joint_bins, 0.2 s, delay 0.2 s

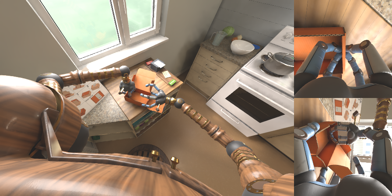R joints 52 41 -107 101 120 -27 -38, 560 175 132, 10 99 -11, 71 1 70, 151, tips 0 -101 177, 72 0 179, 0 69 179, -106 5 177. L joints 67 73 -109 110 65 -80 -2, 585 357 35, 1 5 -100, -63 78 3, 13, tips 0 18 172, 16 -1 170, 1 -15 170, -16 2 171. Torso joints 444. Base. Camera 104 22 815, 52 16 -84, 30 -96 0

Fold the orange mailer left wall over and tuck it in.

128 128 128 128 128 128 128 177 128 128 128 128 128 128 128 128 128 128 128 128 137 123 135 118 151 134 101 0 128 128 128 127 128 127 127 129 127 128 128 128 128 128 128 128
